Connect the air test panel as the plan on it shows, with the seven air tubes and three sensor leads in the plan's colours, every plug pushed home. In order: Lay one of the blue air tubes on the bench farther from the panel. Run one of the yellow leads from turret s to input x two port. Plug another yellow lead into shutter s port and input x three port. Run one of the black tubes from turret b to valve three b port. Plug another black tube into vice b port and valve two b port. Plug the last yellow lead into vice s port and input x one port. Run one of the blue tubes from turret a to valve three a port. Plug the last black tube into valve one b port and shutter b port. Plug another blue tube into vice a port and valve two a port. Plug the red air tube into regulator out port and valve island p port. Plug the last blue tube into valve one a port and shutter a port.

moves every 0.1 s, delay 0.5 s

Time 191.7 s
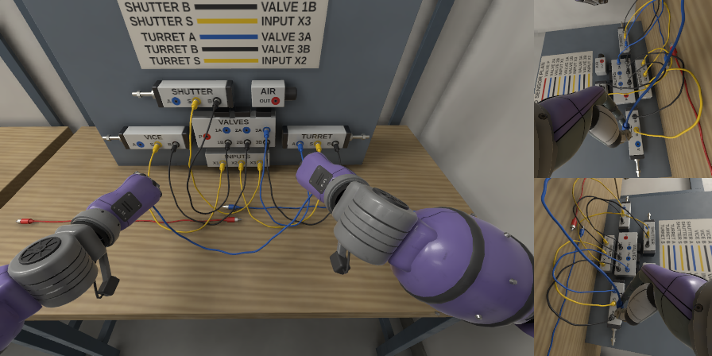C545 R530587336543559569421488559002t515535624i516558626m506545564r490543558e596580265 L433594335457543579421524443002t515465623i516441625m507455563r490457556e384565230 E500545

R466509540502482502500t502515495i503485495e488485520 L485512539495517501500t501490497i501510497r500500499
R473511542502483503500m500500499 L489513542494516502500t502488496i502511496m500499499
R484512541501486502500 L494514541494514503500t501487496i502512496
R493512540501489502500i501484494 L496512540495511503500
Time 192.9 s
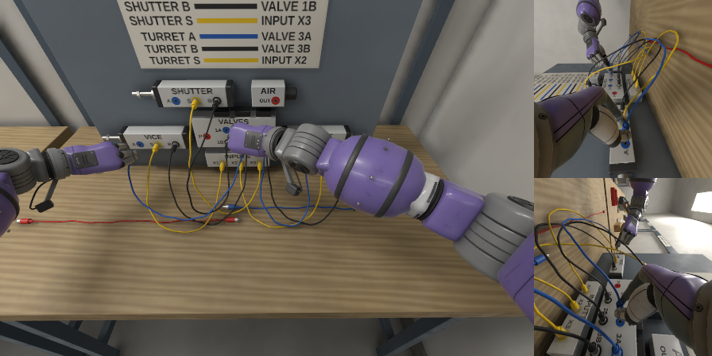C545 R489591371488555583402480499001t515535624i516558626m506545563r490543556e578565289 L413602370510554583402520499001t515464623i516441625m507455563r490457556e397568261 E500545

hold
Rm500500501
L499500500
hold
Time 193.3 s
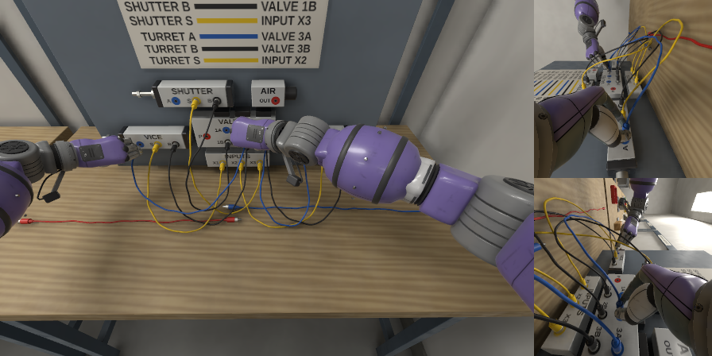C545 R489591376488555583402480499001t515535624i516558626m506545563r490543556e576562291 L413602375510555583402520499002t515465624i516441625m507455563r490457556e401567267 E500545

hold
hold
hold
hold
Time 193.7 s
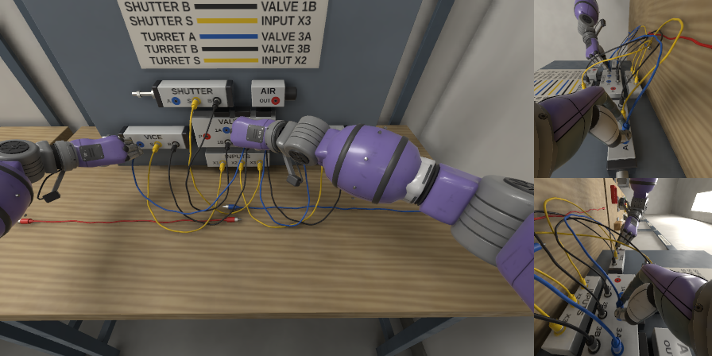C545 R489591376488555583402480499001t515535624i516558626m507544564r490543557e576562291 L413602375510555583402520499001t515465624i516441625m507456564r490457557e401567267 E500545

hold
R499501502501499500500 L499500502500501500500
R498501504501498500500 L498500503500502500500
R498501505 L498500505
R500500505 L500500505
R500500504 L500500504
R500500503 L500500503
R500500503 L500500503
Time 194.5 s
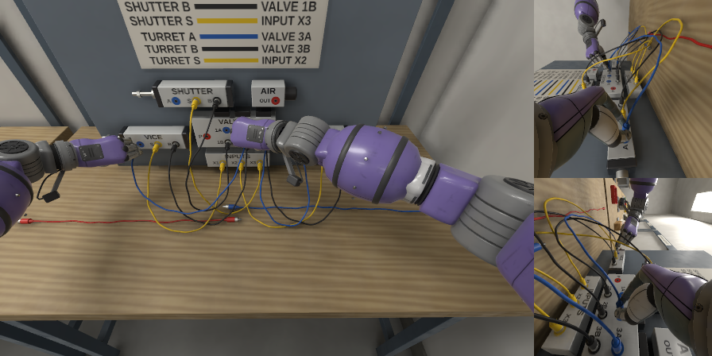C545 R489591376488555583402480499001t515535624i516558626m507545564r490543557e576561291 L413602375510555583402520499001t515465624i516441625m507456564r490457557e402567268 E500545

hold
R500500502t500508498i501491497r500500501 Lt500494498
Rt500509497i502490496 Lt500492498i501507498
Rt500511497i502488496m500500499r500500499 Lt500495499i501505499
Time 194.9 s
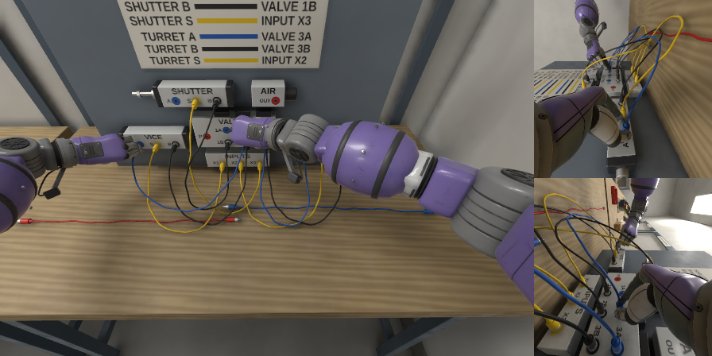C545 R489591378487554583402480497001t515535624i516558626m507545564r490543557e575559293 L413602377511555583402520501001t515465624i516441625m507456564r490457557e404566271 E500545

Rt500513496i502487496 Lt500494498
Rt501517494i503483494 Lt500491497i501509497
R501500503t502526489i505474488 L499500503t501484494i503517494
R501500504t503530486i506470485 L499500504t501483493i503519492
